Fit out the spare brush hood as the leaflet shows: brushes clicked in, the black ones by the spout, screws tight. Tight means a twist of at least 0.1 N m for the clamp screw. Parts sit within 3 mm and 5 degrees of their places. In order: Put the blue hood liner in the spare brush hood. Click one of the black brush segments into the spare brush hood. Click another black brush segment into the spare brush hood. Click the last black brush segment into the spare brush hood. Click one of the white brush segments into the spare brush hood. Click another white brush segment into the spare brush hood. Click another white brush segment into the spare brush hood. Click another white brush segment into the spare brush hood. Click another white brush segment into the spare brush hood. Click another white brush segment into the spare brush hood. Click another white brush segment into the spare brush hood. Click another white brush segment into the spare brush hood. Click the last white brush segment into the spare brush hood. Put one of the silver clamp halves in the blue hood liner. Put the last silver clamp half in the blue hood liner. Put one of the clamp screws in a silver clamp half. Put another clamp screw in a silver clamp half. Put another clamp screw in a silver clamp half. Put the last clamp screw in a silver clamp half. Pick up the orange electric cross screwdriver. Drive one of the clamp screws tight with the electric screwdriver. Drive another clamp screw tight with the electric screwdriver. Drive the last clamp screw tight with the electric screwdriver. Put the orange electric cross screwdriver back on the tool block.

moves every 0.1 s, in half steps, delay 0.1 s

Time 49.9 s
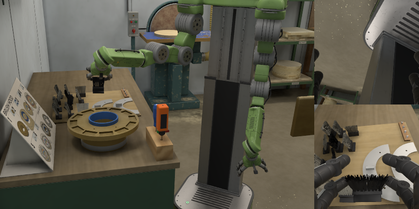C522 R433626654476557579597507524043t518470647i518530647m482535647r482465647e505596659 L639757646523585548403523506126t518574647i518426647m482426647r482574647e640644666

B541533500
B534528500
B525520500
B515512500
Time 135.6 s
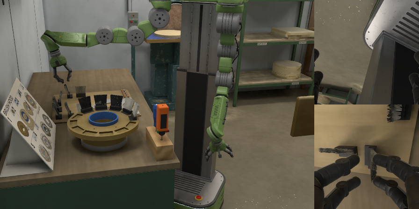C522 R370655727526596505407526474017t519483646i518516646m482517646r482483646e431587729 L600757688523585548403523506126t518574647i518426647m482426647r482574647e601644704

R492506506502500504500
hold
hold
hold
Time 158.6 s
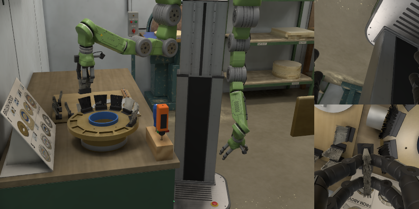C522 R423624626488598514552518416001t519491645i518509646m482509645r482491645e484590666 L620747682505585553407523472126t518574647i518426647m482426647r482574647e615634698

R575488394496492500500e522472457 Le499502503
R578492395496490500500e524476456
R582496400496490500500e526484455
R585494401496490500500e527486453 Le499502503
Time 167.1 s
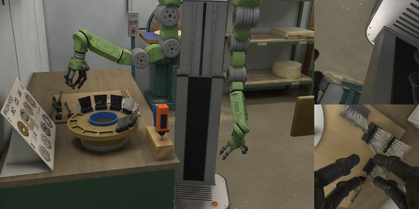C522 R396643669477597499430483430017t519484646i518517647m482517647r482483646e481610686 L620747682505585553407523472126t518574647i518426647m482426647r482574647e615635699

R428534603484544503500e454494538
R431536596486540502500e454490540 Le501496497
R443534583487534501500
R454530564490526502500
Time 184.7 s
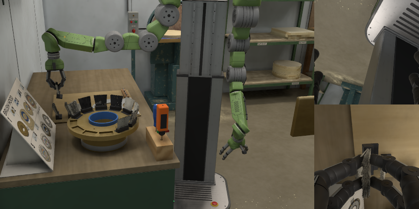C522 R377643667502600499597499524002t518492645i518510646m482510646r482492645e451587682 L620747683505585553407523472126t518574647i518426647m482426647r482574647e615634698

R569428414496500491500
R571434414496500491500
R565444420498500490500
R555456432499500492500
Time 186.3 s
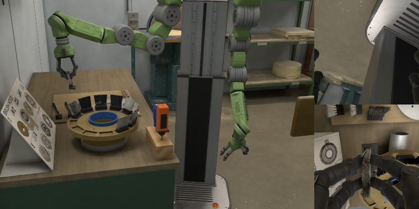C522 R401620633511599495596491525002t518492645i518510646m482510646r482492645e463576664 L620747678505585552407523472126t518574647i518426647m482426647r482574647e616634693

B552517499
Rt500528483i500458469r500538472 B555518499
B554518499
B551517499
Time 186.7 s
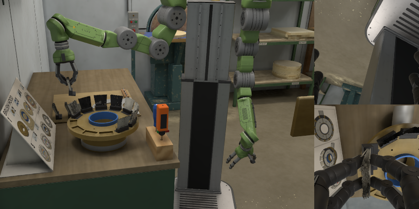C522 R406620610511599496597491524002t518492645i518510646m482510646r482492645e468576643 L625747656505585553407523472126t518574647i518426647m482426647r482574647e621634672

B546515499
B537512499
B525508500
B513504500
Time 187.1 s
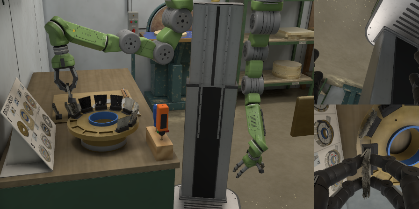C522 R410620590511599496597490524002t518492645i518510646m482510646r482492645e472576624 L630747635505585553407523472126t518574647i518426647m482426647r482574647e626634652

hold
hold
hold
hold
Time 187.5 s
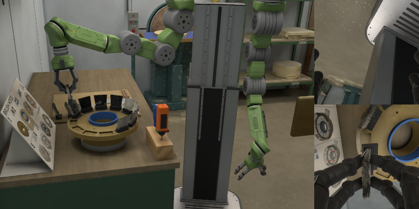C522 R411620588511599496597490524002t518492645i518510646m482510646r482492645e473576621 L631747632505585553407523472126t518574647i518426647m482426647r482574647e626634649

hold
hold
hold
hold
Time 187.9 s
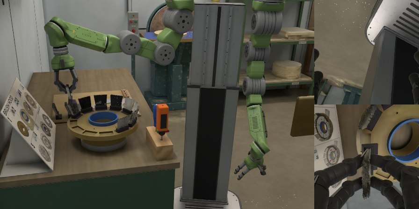C522 R411620587511599496597490524002t518492645i518510646m482510646r482492645e473576620 L631747632505585553407523472126t518574647i518426647m482426647r482574647e626634648

hold
R502502505
R504510500
R504520500
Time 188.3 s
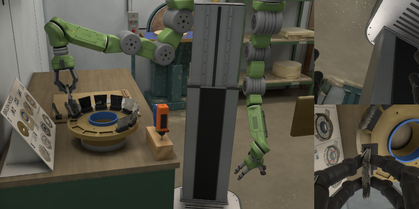C522 R411621587511599495597490524002t518492645i518510646m482510646r482492645e473576620 L630747632505585553407523472126t518574647i518426647m482426647r482574647e626634648

R504526500
R503530501
R503530503
R502520504
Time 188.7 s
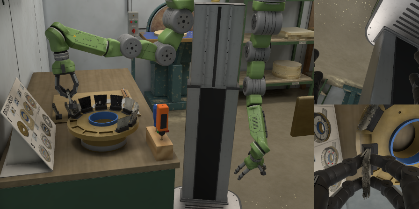C522 R411626587511599496597490524002t518492645i518510646m482510646r482492645e473581620 L631747632505585553407523472126t518574647i518426647m482426647r482574647e626634648

R503512503
hold
hold
Rt500527483m500459469r500538473
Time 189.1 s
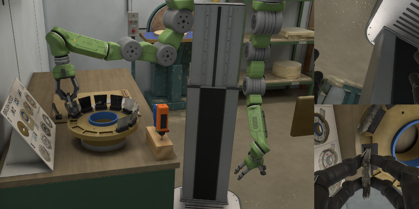C522 R411630587511599496597490524002t518492645i518510646m482510646r482492645e474584620 L630747632505585553407523472126t518574647i518426647m482426647r482574647e626634648

hold
hold
hold
R502498504
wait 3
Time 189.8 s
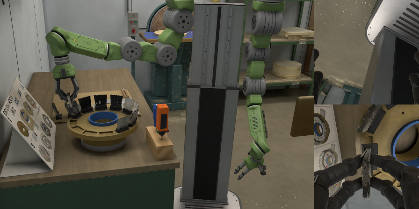C522 R411630587511599496597490524002t518492645i518510646m482510646r482492645e474584621 L631747632505585553407523472126t518574647i518426647m482426647r482574647e626634648

R503514501497502503500
R503530501497502508500
R503538501
R503536501498502505500
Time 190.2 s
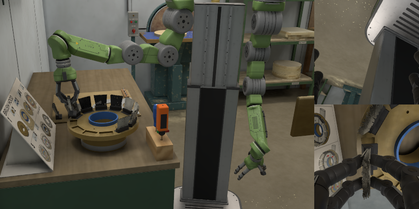C522 R411634587508600494597494523002t518492645i518510646m482510646r482492645e475588621 L631747632505585553407523472126t518574647i518426647m482426647r482574647e626634648

R503534501
R503528501
R503522501500500500500
R502516504
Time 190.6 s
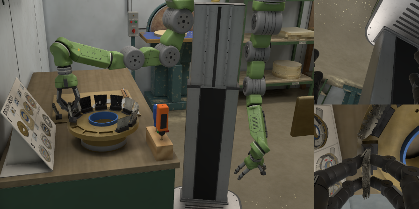C522 R411641587506600494597495522002t518492645i518510646m482510646r482492645e477594622 L631747632505585553407523472126t518574647i518426647m482426647r482574647e626634648

R505508506
R507504510500500500500
R502504505506500493500
R495506498512500488500
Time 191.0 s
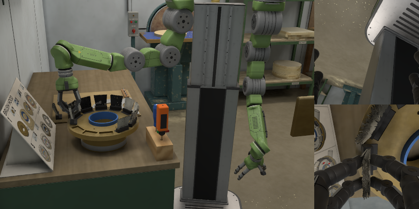C522 R412644588507600494597494522002t518492645i518510646m482510646r482492645e477596622 L631747632505585553407523472126t518574647i518426647m482426647r482574647e626634648

R490508493515500485500t500527484i500458468r500537474
R490512493512500484500
R494514496507500490500
R500516500
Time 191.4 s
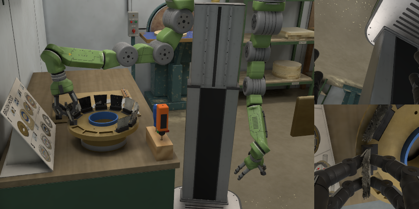C522 R410646586518598503596481521002t518492645i518510646m482510646r482492645e469589618 L630747632505585553407523472126t518574647i518426647m482426647r482574647e626634648

R503522503
R503530503
R503532503
Rt500529482i500459471m500460471r500539472
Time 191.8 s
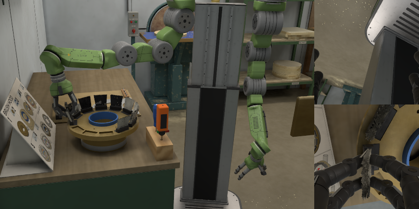C522 R410647586517598503596482521001t518492645i518510645m482510645r482492645e468588616 L631747632505585553407523472126t518574647i518426647m482426647r482574647e626634648

hold
hold
R504532505
R504536505
hold
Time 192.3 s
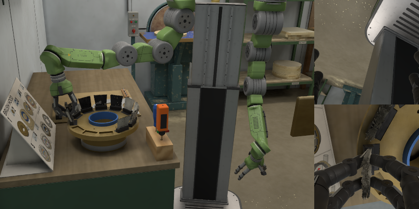C522 R410647586517598503596483521001t518493645i518510645m482510645r482492645e468589616 L631747632505585553407523472126t518574647i518426647m482426647r482574647e626634648

R504532505
R504514505
R504494505
R504490505
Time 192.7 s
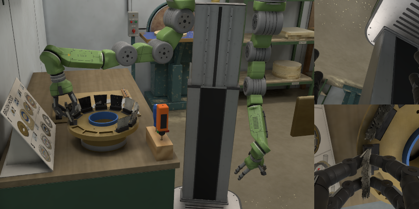C522 R410646586518598503596482521001t518492645i518510645m482510646r482492645e468588616 L631747632505585553407523472126t518574647i518426647m482426647r482574647e626635648

hold
hold
R504494505t500522487i500467480m500468480r500531480
Rt500508496i500488495m500488495r500512495
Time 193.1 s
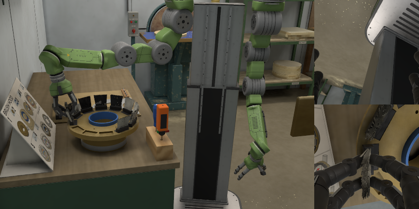C522 R410646586519598504596481521002t518492645i518510646m482509646r482492645e468588617 L630747632505585553407523472126t518574647i518426647m482426647r482574647e626635648

Rt500499500i500501500m500501500r500501500
Rt500499500i500501500m500501500r500499500
Rt500499500i500502500m500502500
Rt500499499i500502500m500502500r500499499
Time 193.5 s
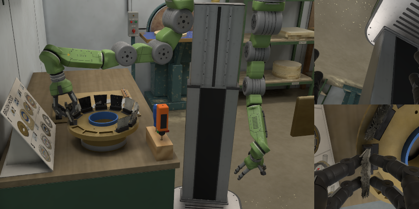C522 R410646586518598503596481521007t518489646i518512646m482511646r482489646e468588617 L630747632505585553407523472126t518574647i518426647m482426647r482574647e626634648

Rt500497499i500504500m500504500r500497499
Rt500495500i500504500m500504500r500495500
Rt500495500m500504500r500495500
R501496502t500497501i500502500r500497501
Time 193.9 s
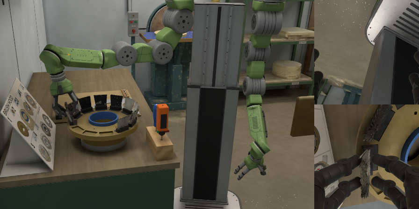C522 R410646587518598503596481521014t518485646i518515646m482515646r482485646e468588617 L631747632505585553407523472126t518574647i518426647m482426647r482574647e626634648

R500490500
R497478503
R494464507
R491456519501500502500
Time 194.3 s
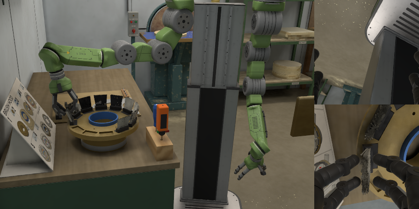C522 R409643587518598503596481521017t518483646i518516646m482517646r482483647e468587617 L630747632505585553407523472126t518574647i518426647m482426647r482574647e626634648

R488450536500500504500
R482456563499500507500
R476470589498500510500
R474490608497500512500
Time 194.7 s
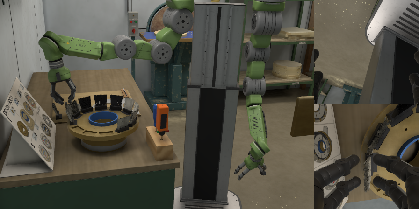C522 R405634596514599503597486522017t518483646i518517646m482517646r482483647e468582621 L631747632505585553407523472126t518574647i518426647m482426647r482574647e626634648

R470506619498498514500
R464520621498498514500
R457528620498498514500
R450536614498498514500
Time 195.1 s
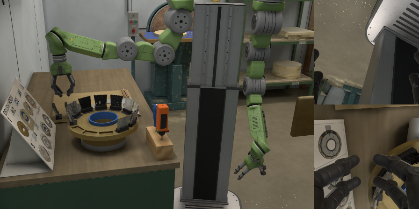C522 R397636621504600500597496523017t518483646i518517646m482517646r482483647e470586633 L631747632505585553407523472126t518574647i518426647m482426647r482574647e626634648

R442540609498498516500
R434546597498500516500
R431552586498500516500
R434552569498500514500
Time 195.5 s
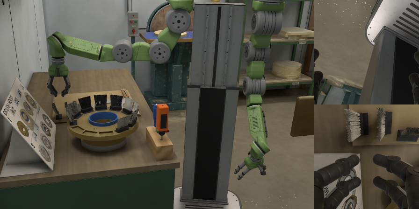C522 R384646643495600498597506524018t518483646i518517646m482517646r482483647e465591643 L631747632505585553407523472126t518574647i518426647m482426647r482574647e626634648

R443548549497500512500
R459538531498500510500
R477526517500500509500
R489514505
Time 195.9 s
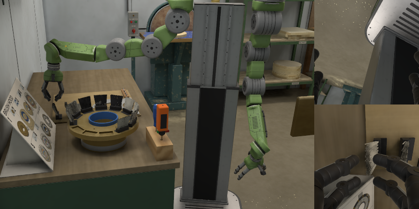C522 R373655653488599496596512524018t518483646i518517646m482517646r482483647e458590650 L630747632505585553407523472126t518574647i518426647m482426647r482574647e626634648

hold
R502500499
R502498499
hold
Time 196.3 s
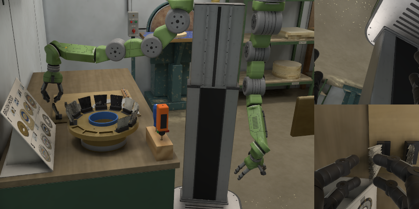C522 R372657654486599496596514524018t518483646i518517646m482517646r482483647e457591650 L631747632505585553407523472126t518574647i518426647m482426647r482574647e626634648

hold
hold
R503498497
hold
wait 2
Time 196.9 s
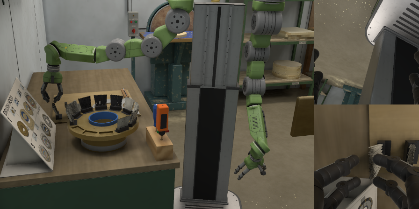C522 R372657653486599496596514524018t518483646i518517646m482517646r482483647e457591650 L631747632505585553407523472126t518574647i518426647m482426647r482574647e626634648

R506510499500498500500
R510524498
R514540496
R514544498
R513538501
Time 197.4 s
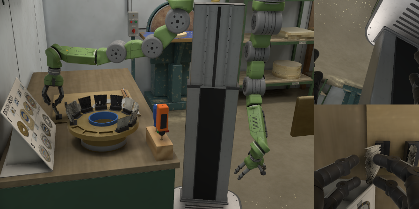C522 R373662653487599496596514525018t518483646i518517646m482517646r482483647e458594650 L631747632505585553407523472126t518574647i518426647m482426647r482574647e626634648

R510522502
R505508502
hold
hold
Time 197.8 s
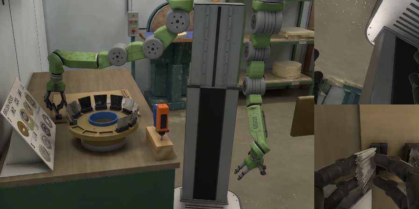C522 R375668653487599496596514525018t518483646i518517646m482517646r482483647e460597650 L631747632505585553407523472126t518574647i518426647m482426647r482574647e626634648

R502498499
Rt500503500i500498500m500498500r500503500
Rt500505500i500496500m500496500r500505500
Rr500505500
Rt500505500i500496500m500496500r500505500
Rt500505500i500496500m500496500r500505500
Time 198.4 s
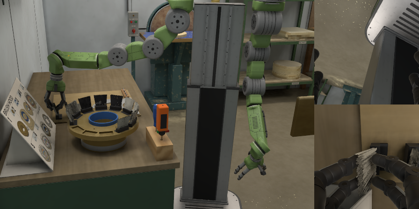C522 R374668653486599496596514525011t518487647i518514646m482514646r482487647e460597650 L631747632505585553407523472126t518574647i518426647m482426647r482574647e626634648

Rt501500500i500498500m500495500r500505500
Rt500506497i500492496m500492496r500509496
Rt500518491i500475487m500475487r500525486
Rt500528483i500462475m500462475r500538473
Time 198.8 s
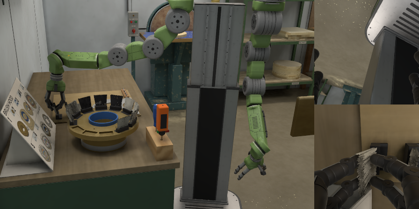C522 R375668653487599496596514525007t518489646i518512646m482512646r482490647e460597650 L631747632505585553407523472126t518574647i518426647m482426647r482574647e626634648

Rt500529481i500460472m500460471r500540470
R502498499
R502492499t500527482m500461472
R500482500t500527483r500539472
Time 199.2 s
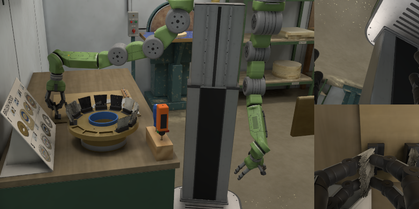C522 R375667653487599496596514525002t518492645i518511645m482510645r482492645e460597650 L631747632505585553407523472126t518574647i518426647m482426647r482574647e626634648

R502462499t500526484i500460472
R504440498500498500500e502478499 Le500502500
R510420489i500459471r500537474
R516408477501496497500
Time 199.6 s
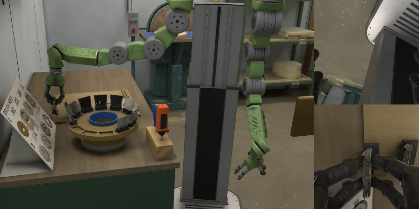C522 R375658652486599496596514525002t518493644i518511645m482510645r482493644e460595649 L630747632506585553407523472126t518574647i518426647m482426647r482574647e626635648

R525408458502492495500
R535410441502488495500
R546422420503486492500
R552432406502484490500
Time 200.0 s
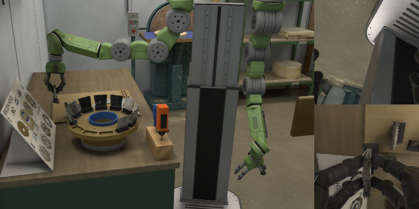C522 R380639643488599497594512531002t518493644i518511646m482510645r482493644e463590645 L631747632506585553407523472126t518574647i518426647m482426647r482574647e626635648

R556440396502482490500t500525485i500459470m500460471
R561446392502480490500
R563452391503480488500
R563458391501480488500
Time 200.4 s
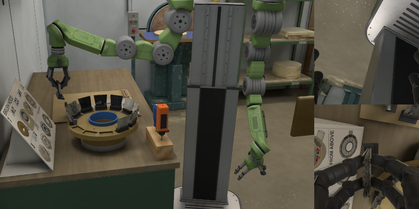C522 R392627620494600498590506544002t518493644i518511646m482510645r482493644e469585636 L631747632506585553407523472126t518574647i518426647m482426647r482574647e626635648

R563468386501480488500
R565478386501480488500
R566486383501480488500
R565494386500478489500t500524485m500460470r500536475
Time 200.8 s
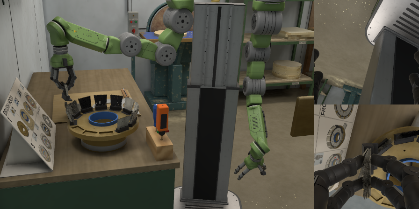C522 R406621597502600499583499556002t518493644i518511646m482510645r482493644e473579625 L631747632505585553407523472126t518574647i518426647m482426647r482574647e626635648

R559508397498480490500
R551522414499484492500e511502460
R539528436499490494500e508506470
R527530457498492496500
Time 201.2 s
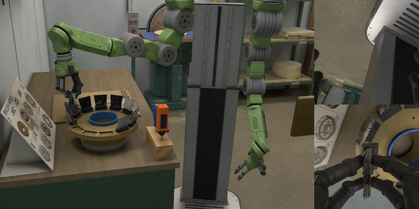C522 R417624575508600500574493567002t518493644i518511645m482510645r482493644e477578615 L631747632505585553407523472126t518574647i518426647m482426647r482574647e626635648

R516524477
R507518492497498499500
hold
R502502504
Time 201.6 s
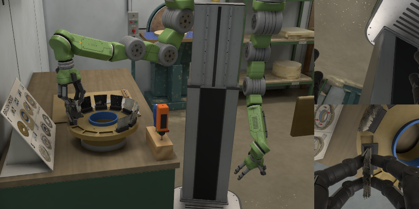C522 R420630571510599500572493569002t518493644i518511646m482510645r482493644e478581612 L631747632505585553407523472126t518574647i518426647m482426647r482574647e626634648

hold
R503498501
R503498501t500524486i500458469r500536476
R504514498499500503500
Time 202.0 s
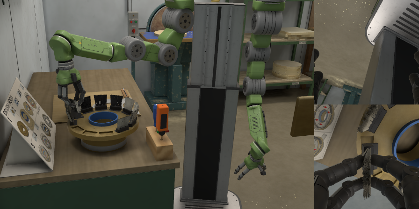C522 R420630571510599500572493569002t518493644i518511646m482510645r482493644e478581612 L631747632505585553407523472126t518574647i518426647m482426647r482574647e626635648

R504530498500500504500
R504536498
R503536501499500503500
R501532502
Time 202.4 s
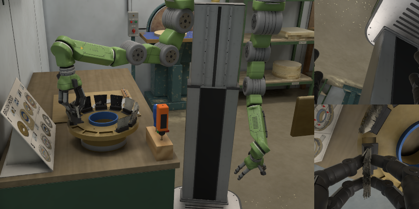C522 R420636570508600500572494569002t518493644i518511645m482510645r482493644e478586612 L631747632505585553407523472126t518574647i518426647m482426647r482574647e626635648

R503530503m500459469
R503520501
R503516503
R501508508
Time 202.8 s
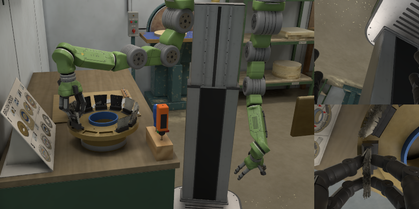C522 R420642570508600499572495569002t518493644i518511645m482510645r482493644e479590612 L631747632505585553407523472126t518574647i518426647m482426647r482574647e626635648

R501506513502500499500
R501504506508500499500
R498506495515500495500i501458468r501535477
R497508488521500493500
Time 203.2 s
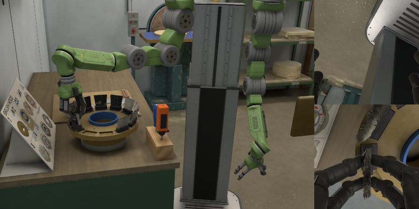C522 R420644571509600503572492569002t518493644i518511646m482510645r482493644e479590612 L631747632505585553407523472126t518574647i518426647m482426647r482574647e626635648

R497510488519500494500
R497514493512502497500
R501516497
R503522503500500500500
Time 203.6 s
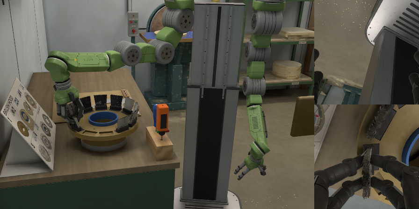C522 R418646569513598514572481567002t518493644i518511645m482510645r482493644e473585605 L630747632505585553407523472126t518574647i518426647m482426647r482574647e626635648

R504532505
R503534503t500526483i500460472m500461472r500538473
hold
hold
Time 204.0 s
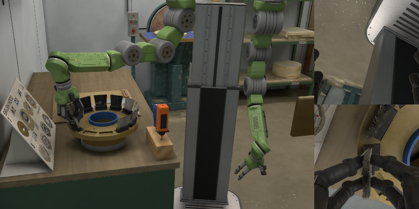C522 R419647569512598513572482567002t518493644i518511645m482511645r482493644e473585605 L631747632505585553407523472126t518574647i518426647m482426647r482574647e626634648

hold
R504534505
R504536505
R504538505
R504534505
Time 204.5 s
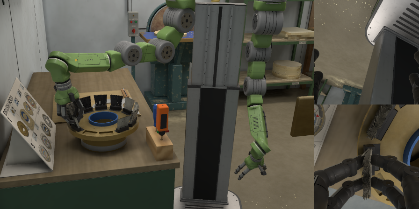C522 R419647569512598513572482567002t518494644i518511645m482511645r482493644e473585605 L631747632505585553407523472126t518574647i518426647m482426647r482574647e626635648

R504514505
R504494505
R504490505
R506490504
